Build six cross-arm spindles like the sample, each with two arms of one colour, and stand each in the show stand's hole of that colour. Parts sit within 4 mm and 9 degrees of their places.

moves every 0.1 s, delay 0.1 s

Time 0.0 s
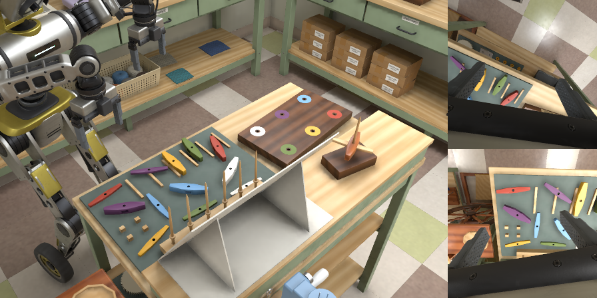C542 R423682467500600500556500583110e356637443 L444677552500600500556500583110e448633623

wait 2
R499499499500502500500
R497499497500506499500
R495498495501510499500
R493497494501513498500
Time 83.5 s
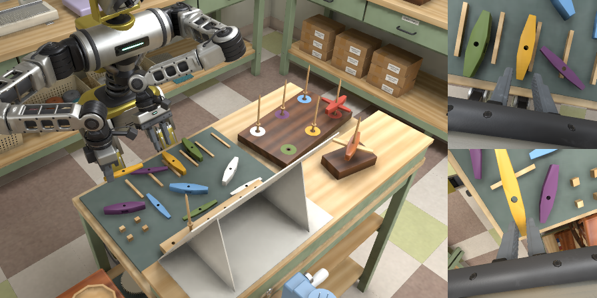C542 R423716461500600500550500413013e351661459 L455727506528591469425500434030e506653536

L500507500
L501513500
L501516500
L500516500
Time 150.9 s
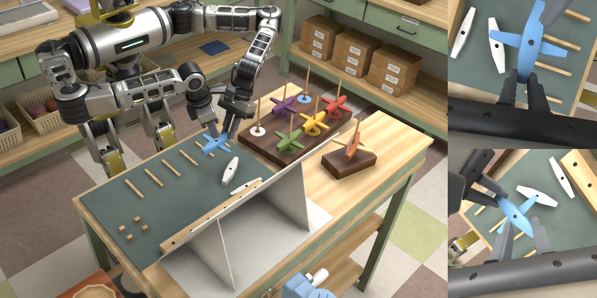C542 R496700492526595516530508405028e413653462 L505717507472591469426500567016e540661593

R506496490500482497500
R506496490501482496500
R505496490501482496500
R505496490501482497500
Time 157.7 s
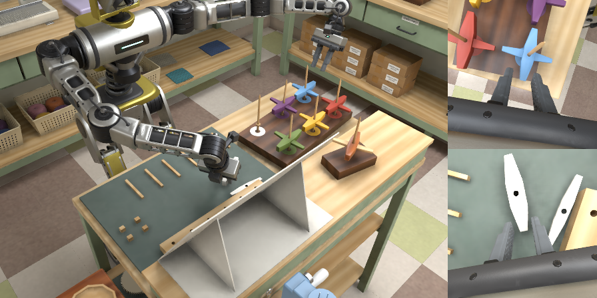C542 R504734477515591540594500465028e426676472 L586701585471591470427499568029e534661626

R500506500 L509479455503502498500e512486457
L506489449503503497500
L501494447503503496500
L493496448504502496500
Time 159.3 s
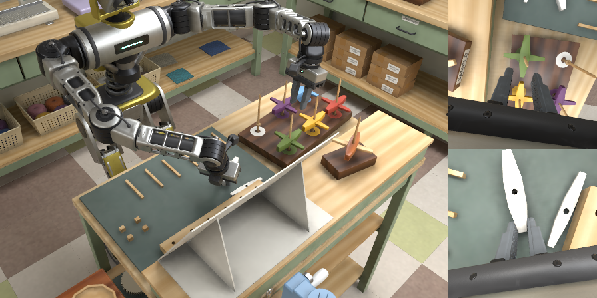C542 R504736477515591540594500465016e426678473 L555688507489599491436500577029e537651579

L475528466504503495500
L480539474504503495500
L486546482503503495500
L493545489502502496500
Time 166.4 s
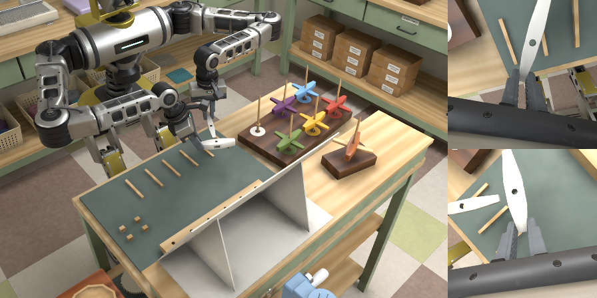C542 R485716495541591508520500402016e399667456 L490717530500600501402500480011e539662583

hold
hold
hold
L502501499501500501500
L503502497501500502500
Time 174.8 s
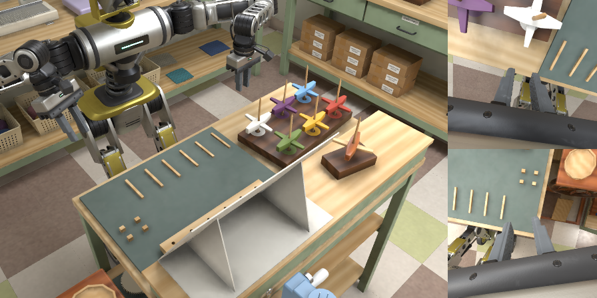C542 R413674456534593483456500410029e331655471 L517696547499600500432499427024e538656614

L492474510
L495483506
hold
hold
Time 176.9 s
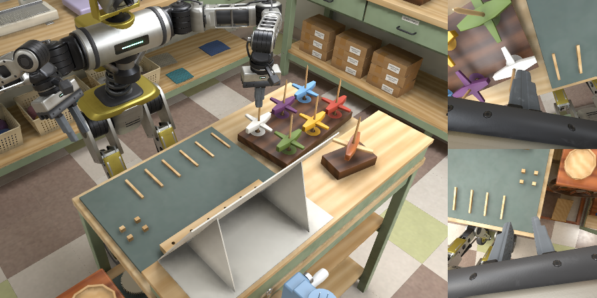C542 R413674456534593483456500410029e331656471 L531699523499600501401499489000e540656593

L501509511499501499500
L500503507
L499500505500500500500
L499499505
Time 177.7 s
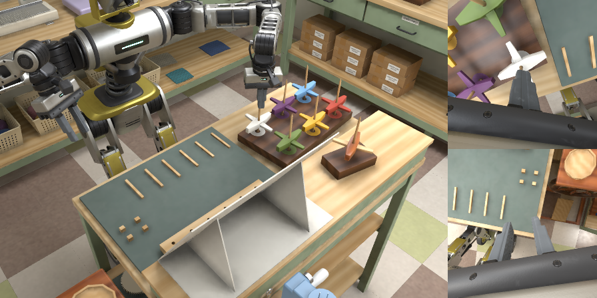C542 R413674456534593483456500410029e331656471 L532703528500600500400500492000e540658599

L500500505
L500500504
hold
L500499500
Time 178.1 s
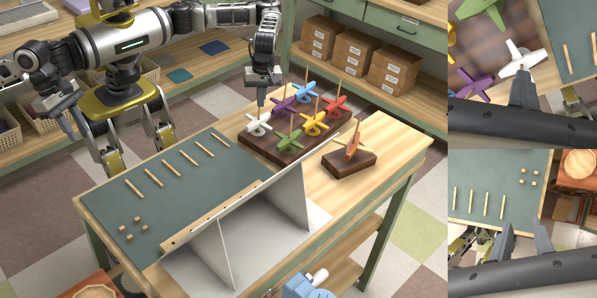C542 R413674456534593483456500410029e331656471 L532703530500600500400500492000e540659601

L500493495
L500485490
L501475489e499486486
L501468490500500500530
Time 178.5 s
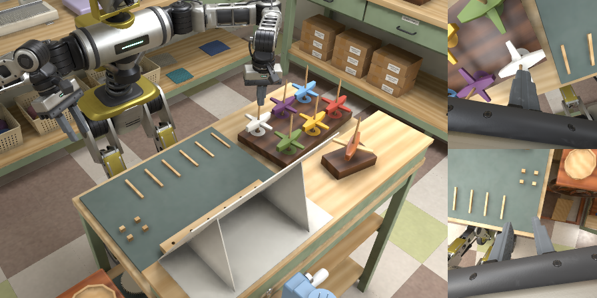C542 R413674456534593483456500410029e331656471 L532700529500600500400500492000e540657599

L501462490
L500460491e497480486
L500464493e496477490
L501472494e495477493
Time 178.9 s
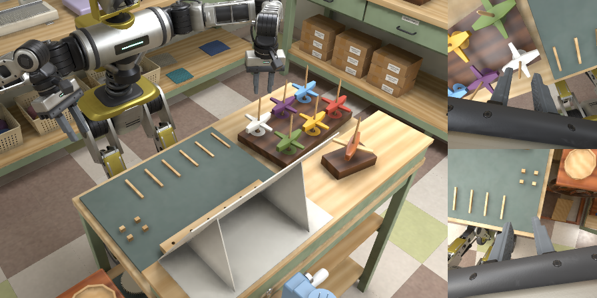C542 R413674456534593483456500410029e331656471 L532685524500600500400500492030e539650593

L501485497
L500495499
hold
L500500500
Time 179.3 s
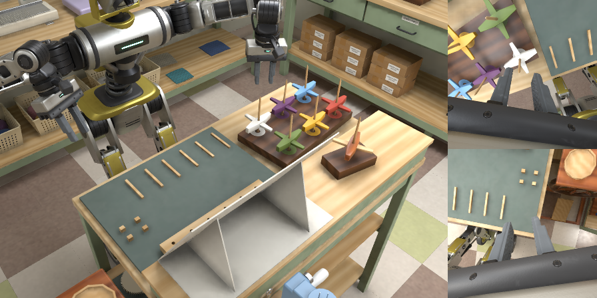C542 R413674456534593483456500410029e331656471 L532677523500600500400500492030e538644591

hold
hold
hold
hold
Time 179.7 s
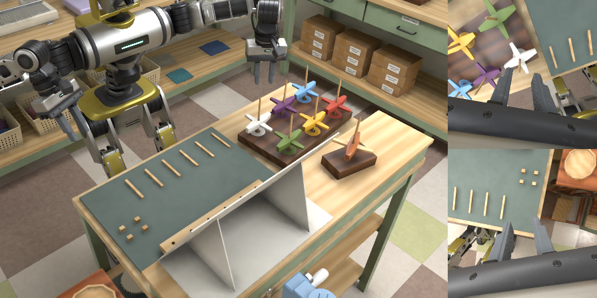C542 R413674456534593483456500410029e331656471 L532677523500600500400500492030e538644591

hold
hold
hold
hold
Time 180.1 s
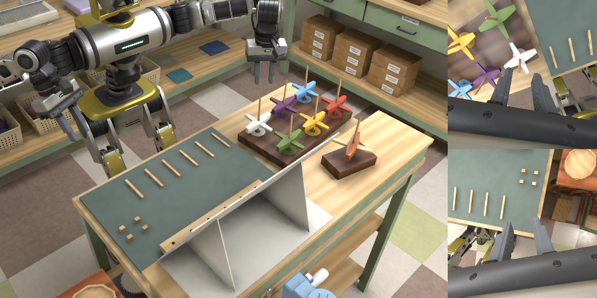C542 R413674456534593483456500410029e331656471 L532677523500600500400500492030e538644591

done
